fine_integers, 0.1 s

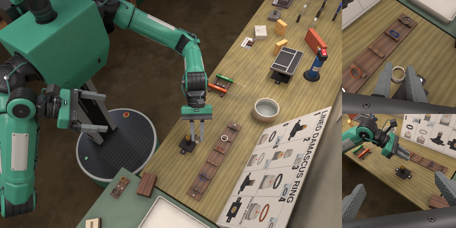R 462 -164 333, 58 62 -52, 74 -68 1, 110. L 677 22 98, 39 -59 -71, -84 -54 -2, 21. Camera 938 -356 939, -40 40 -82, 81 58 -11
46229,-16447,33259,-22411,-9918,-12600,11000,67744,2242,9775,22899,-12626,9599,2146

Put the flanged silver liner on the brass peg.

46231,-16443,33251,-22419,-9925,-12608,11000,64714,2344,9939,23627,-11679,9832,1563
